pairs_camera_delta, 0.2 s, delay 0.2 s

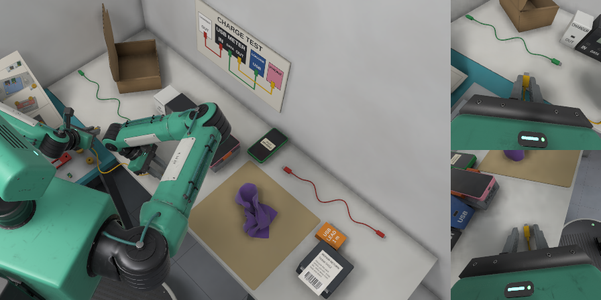R -210 77 1461, 65 56 51, -29 80 -52, 32. L -461 -68 1505, 30 -23 93, 91 36 -20, 15. Base. Camera 1301, 2 -54 -84

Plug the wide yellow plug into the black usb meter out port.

R: position x=+0 y=+8 z=+13 rotation rx=+0.2 ry=-0.2 rz=-0.4 | L: position x=+0 y=+0 z=+0 grip=-15 | base forward=+0 left=+0 turn_left=+0.0
